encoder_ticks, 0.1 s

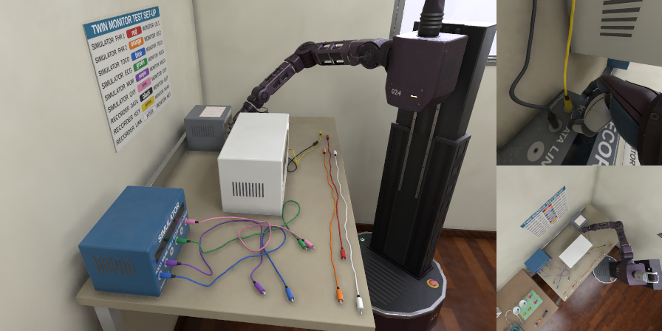R joints -3 85 -28 81 95 -9 -78, 446 -563 72, 43 -62 -66, 70 69 -19, 10, tips 15 24 90, 14 55 91, 5 37 61, -8 34 54, -18 34 47. Torso joints 709. Base. Camera 1175 562 666, -51 -71 -49, -80 60 -4
2017,3010,1727,2974,3124,1948,1162,10,15,24,90,14,55,91,5,37,61,-8,34,54,-18,34,47,709,0,0,2048

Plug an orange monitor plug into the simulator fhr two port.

1986,3084,1700,3036,2981,1998,1375,10,15,24,90,14,55,91,5,37,62,-8,34,55,-18,33,48,709,0,0,2048
